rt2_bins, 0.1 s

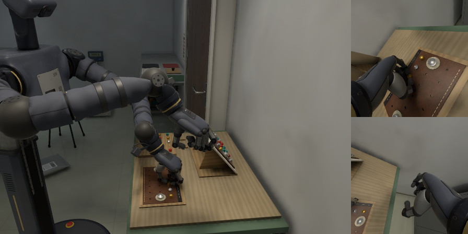R 701 -221 253, 0 0 -100, 100 0 0, 28, tips 16 17 107, 16 77 108, 6 43 74, -10 40 66, -21 39 59. L 600 -77 15, 0 0 -100, -99 16 0, 6, tips 19 -31 105, 18 -60 107, 7 -45 62, -10 -43 56, -22 -42 51. Base. Camera 782 -856 625, -19 90 -39, 98 21 1

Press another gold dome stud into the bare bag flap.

0 128 128 128 128 128 128 180 128 128 128 128 128 128 128 128 128 128 128 128 128 128 128 128 129 132 128 128 128 228 128 128 128 128 127 128 128 128 130 128 128 129 128 128 128 128 128 128
